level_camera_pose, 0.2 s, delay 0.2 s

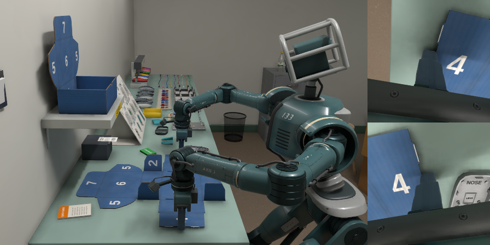R 4 610 1490, 0 100 5, -1 -5 100, 0. L 8 610 921, 0 100 -6, -3 6 100, 0. Base. Camera 627, 1 30 95, 100 -2 0
R501653622500600505499495600000 L502653480500600494497506600000 B500500500

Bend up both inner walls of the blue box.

R501642616499600497499503600000 L502642487500600503498497600000
